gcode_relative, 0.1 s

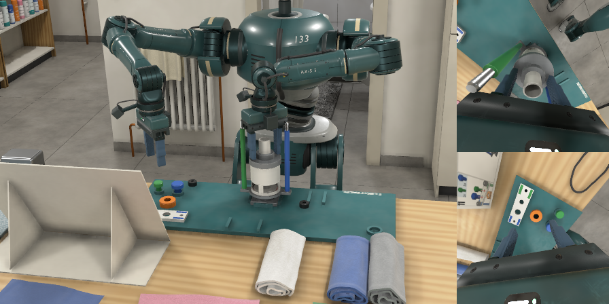R 512 -266 165, 0 1 -100, -77 -64 -1, 66. L 428 5 157, 0 0 -100, -61 79 0, 60. Base. Camera 2061 302 886, -89 -22 -40, -22 98 -4

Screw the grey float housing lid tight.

T2 G91 G1 X0.0 Y0.0 Z0.0 A0.1 B0.0 C10.7 S56.4
